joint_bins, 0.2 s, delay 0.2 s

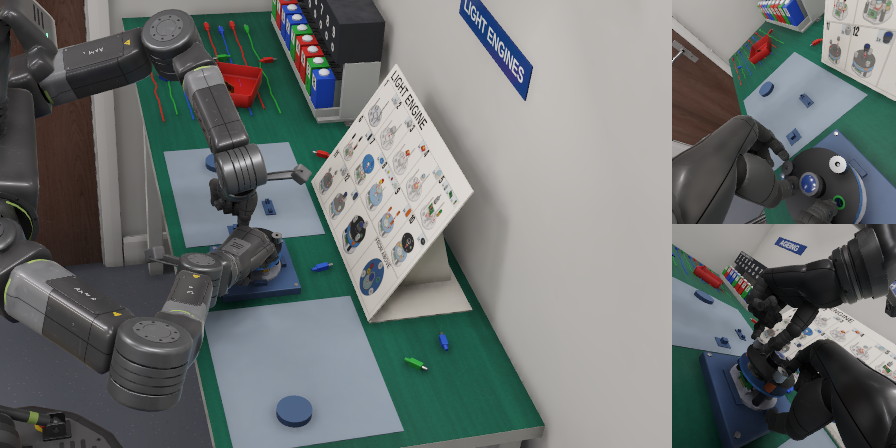R joints 110 58 -120 131 -2 -24 91, 465 -72 61, 36 40 -84, 56 63 54, 29, tips 15 17 124, 15 77 126, 7 44 75, -10 40 66, -21 39 60. L joints 119 -1 -107 85 102 -111 164, 462 10 83, 0 0 -100, -10 -100 0, 11, tips 15 -28 124, 15 -66 126, 7 -43 73, -10 -40 65, -22 -40 59. Torso joints 179. Base. Camera 164 -1469 1246, 24 76 -60, 97 -25 8

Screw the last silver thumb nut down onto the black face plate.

128 128 128 128 128 128 128 69 128 128 128 128 128 128 128 128 128 128 128 128 128 128 128 128 129 128 129 128 128 128 9 128 128 128 128 129 128 128 128 128 128 128 128 128 128 128 128 128 128 128
